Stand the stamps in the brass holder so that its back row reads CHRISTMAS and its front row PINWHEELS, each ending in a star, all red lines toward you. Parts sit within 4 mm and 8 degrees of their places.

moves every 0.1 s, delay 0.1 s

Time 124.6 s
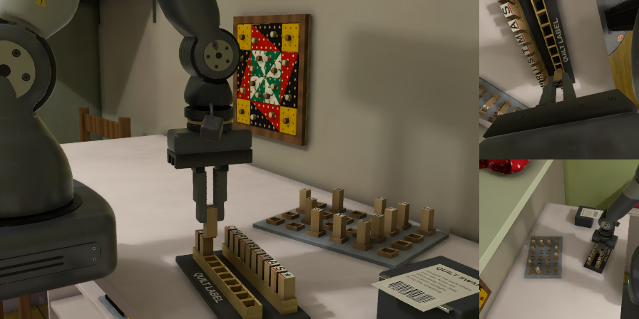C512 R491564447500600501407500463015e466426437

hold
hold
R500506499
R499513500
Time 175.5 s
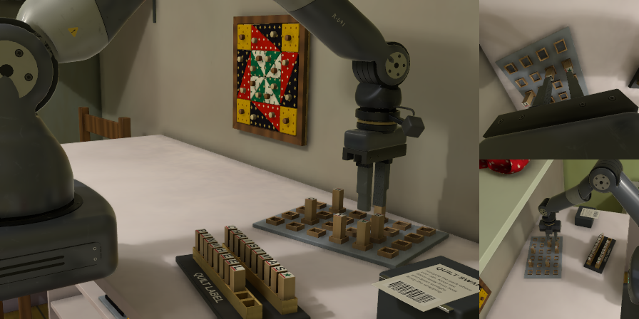C512 R559568480499600500427499432032e499457454

hold
R501500501
hold
hold
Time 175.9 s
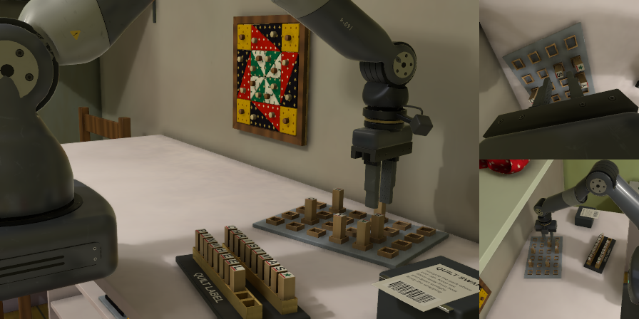C512 R560568482500600500428500431032e500458455

R499506499
R499513499
R499517500
R499517500
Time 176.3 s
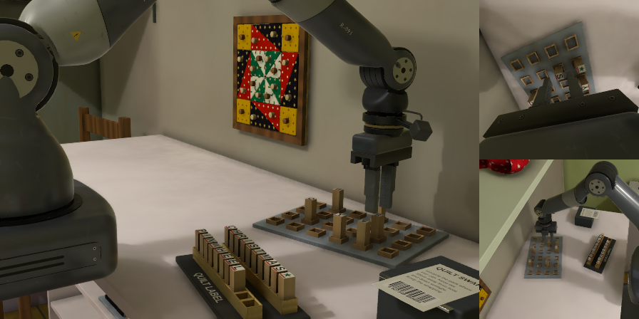C512 R560573482500600500428500431032e501461455

R499514499
R499509499500500500468
R499504499
hold
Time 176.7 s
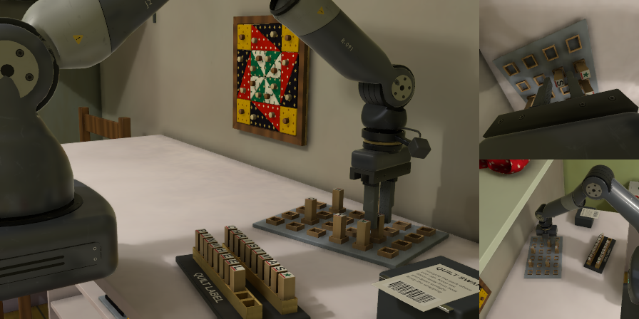C512 R560578482500600500428500431032e503463456

hold
hold
hold
hold
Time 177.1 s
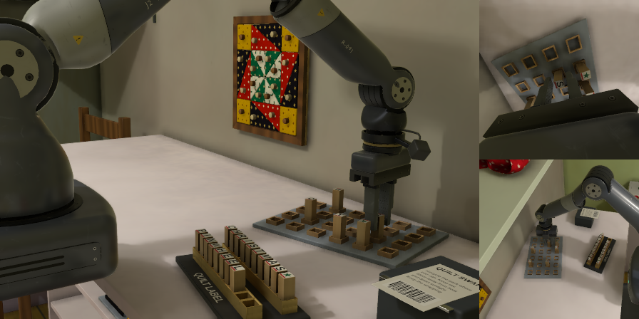C512 R560578482500600500428500431020e503463456

hold
R500499500500499500500
R500499500500496500500
R499498499500493500500
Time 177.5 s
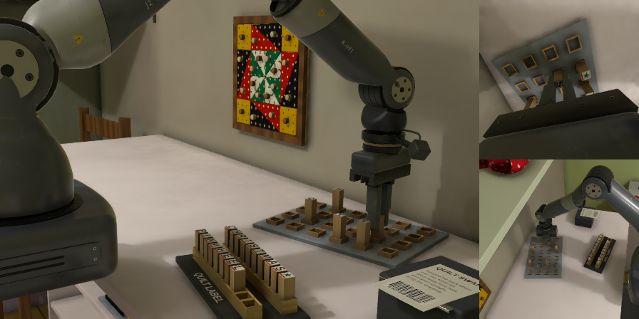C512 R560578482499600500428500430015e503463456

R499493499
R499487499500498500500
R500478499
R499472499
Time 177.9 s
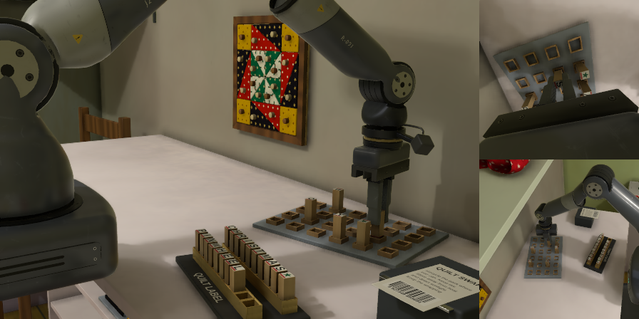C512 R560572482499600500433500426015e501460455

R498471498500503500500
R496474495500508500500
R492483491500516500500
R488491487500523500500
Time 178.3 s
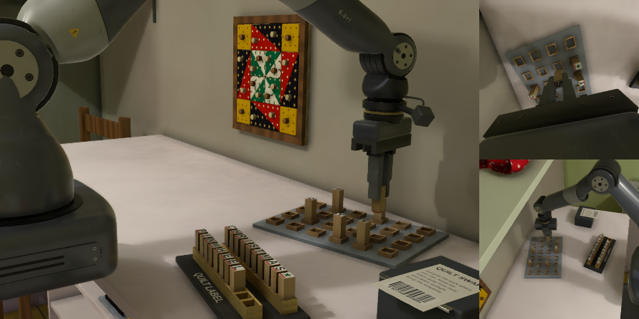C512 R559562481500600500427500432015e497453453

R484496482500530500500
R481498478500534500500
R479499476500537500500
R478499475500538500500
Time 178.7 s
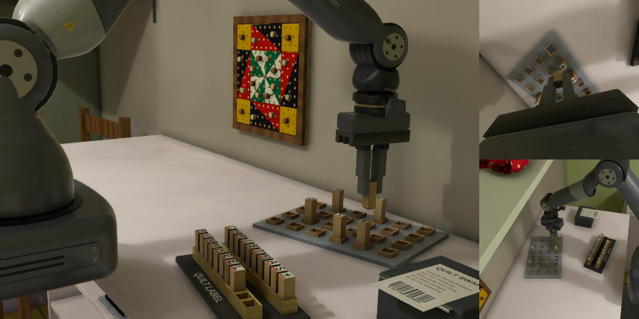C512 R551561472500600500402500479015e493447448

R478499475500537500500
R478500475500537500500
R478500475500537500500
R478499475500537500500
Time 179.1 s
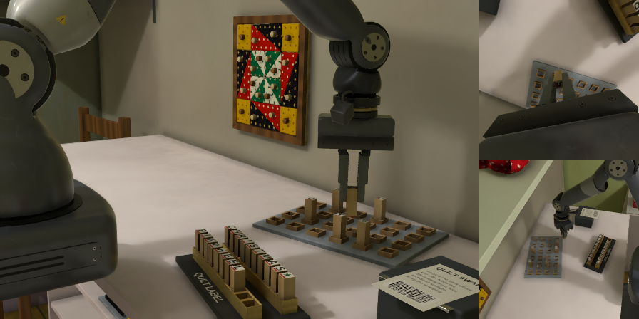C512 R543562462500600500404500527015e488440443

R478499476500537500500
R479499476499537501500
R478499475499538501500
R478499475500538500500
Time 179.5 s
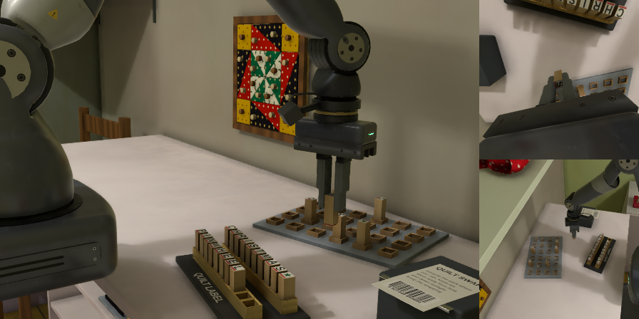C512 R533561451500600500438500579015e483436437

R478500475500538500500
R478500475500538500500
R478499476500538500500
R479499476500537500500
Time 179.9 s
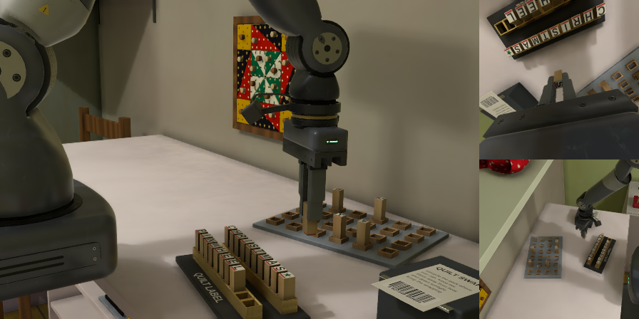C512 R524561441500600500484500599015e478432432

R479500476500537501500
R479501475500537500500
R478502475499537500500
R478502476499538500500
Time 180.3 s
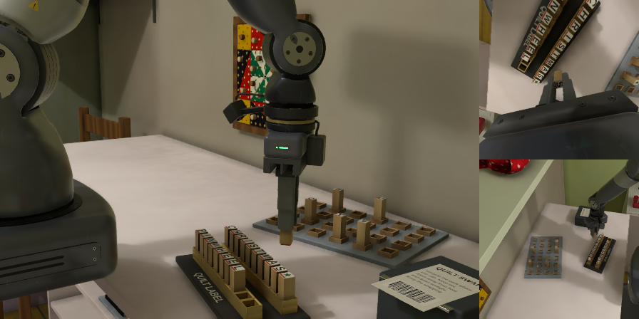C512 R514562430500600500545500590015e475429426

R479503477500538500500
R480504478500536500500
R483504481500532500500
R487503485500526500500
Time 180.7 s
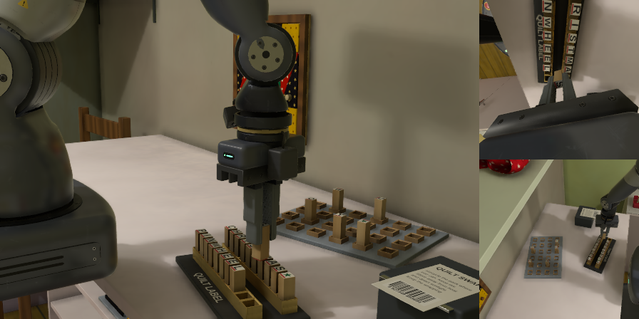C512 R506563421500600500581500559015e472428421

R491502490500518500500
R494502494500511500500
R498501497500505500500
hold
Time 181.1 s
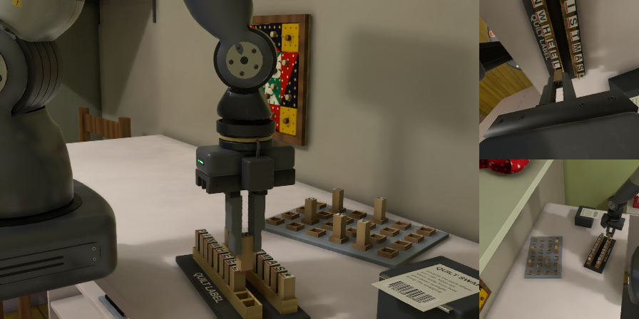C512 R503564417500600501593500537015e472427420

hold
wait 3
R500500501
hold
hold
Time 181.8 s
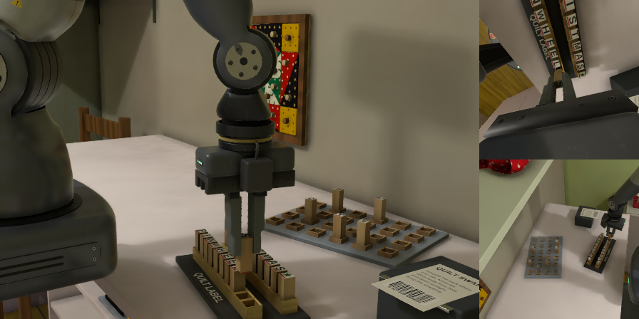C512 R503565418500600501593500537015e472428420

hold
R500507499
R500513499
R500517499
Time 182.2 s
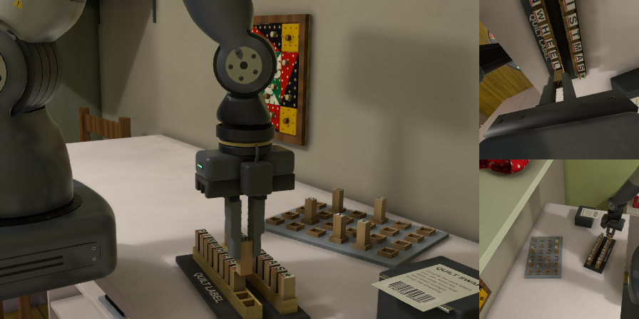C512 R503568417500600501593500537015e475429419

R500516499
R500513500
R500510500
R499509500
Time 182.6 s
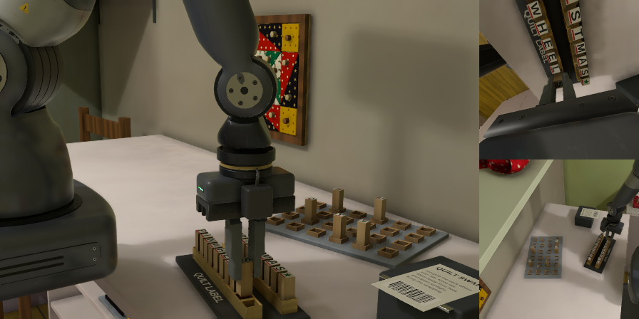C512 R503574417500600501593500537015e482433419

R499508500
R500508500
R500507500
R500504500
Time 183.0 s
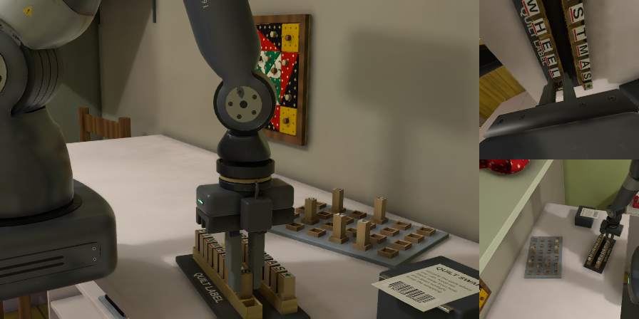C512 R503577417500600501593500537015e486436419

hold
hold
R500500500
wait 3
R500500500500500500517
hold
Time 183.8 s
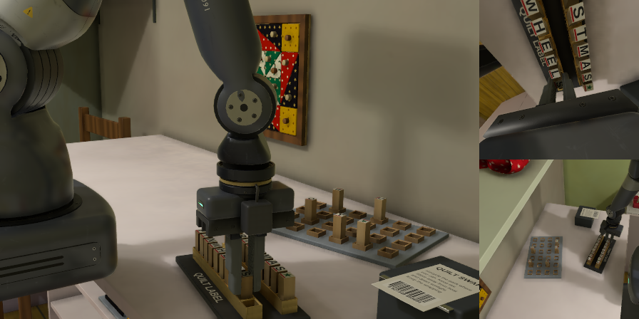C512 R503577417500600501593500537019e486436419

hold
hold
R499497500
R499492500
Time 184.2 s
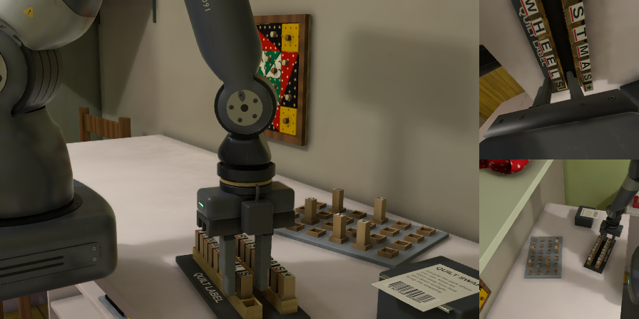C512 R503577417500600501593500537032e485436419

R500486501
R503480504500499500500
R508480509500497500500
R516487518500495500500
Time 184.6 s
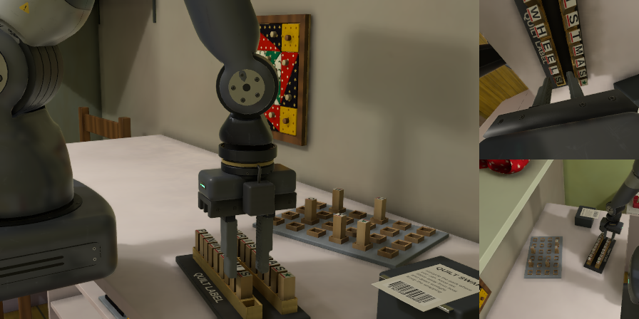C512 R506569420500600500592500540032e478431421

R523494527500494500500
R531498536500492500500
R538499543500490500500
R542500547500489500500
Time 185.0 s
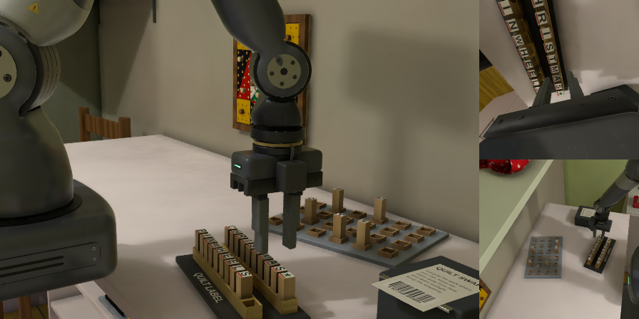C512 R520568437500600500586500551032e482433430

R542501549500489500500
R542501549501490500500
R543500549501490500500
R541500546501489500500
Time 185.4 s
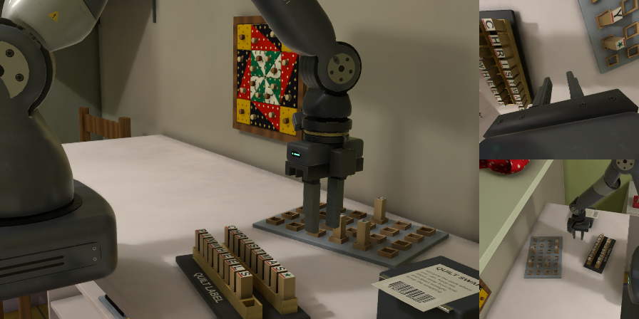C512 R539568458499600500577501564032e489441441

R537500543501490499500
R531500536500491499500
R524500527500493499500
R515500517501496500500
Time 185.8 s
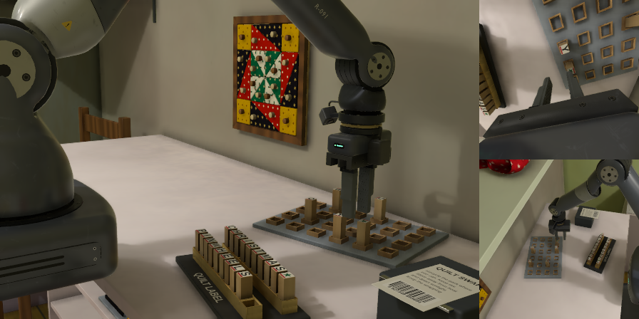C512 R550568471500600499569501573032e495450449

R508499509501498500500
R503499503
hold
hold
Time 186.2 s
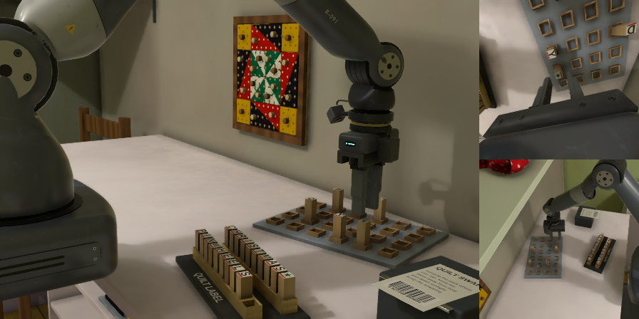C512 R553568474499600500567500574032e496452451

hold
hold
hold
R499499498
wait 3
R499506499500499500500
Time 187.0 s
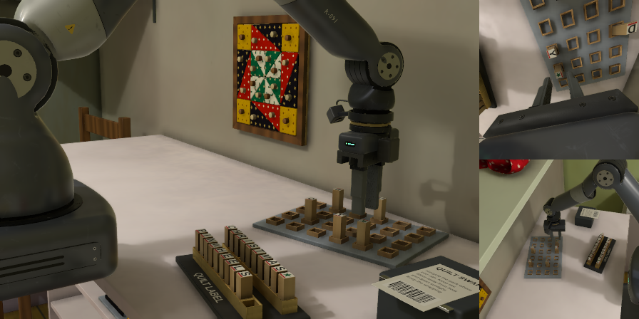C512 R553568474500600500568500574032e496451450

R499513498
R499517498
R499517499
R499514499
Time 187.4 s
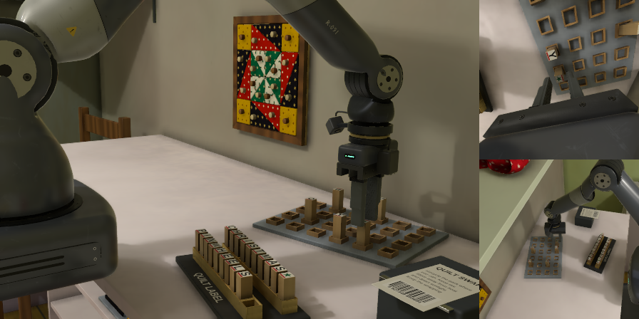C512 R553575473499600500567500574032e499455451

R499510499500500499468
hold
hold
R500499500
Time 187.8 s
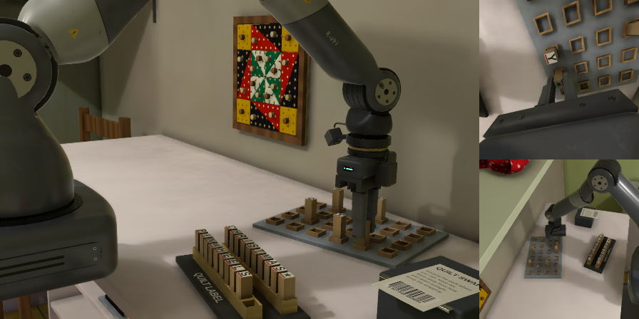C512 R552578473500600500567500574015e500457452

hold
hold
R499498499
R499493499
R499487499
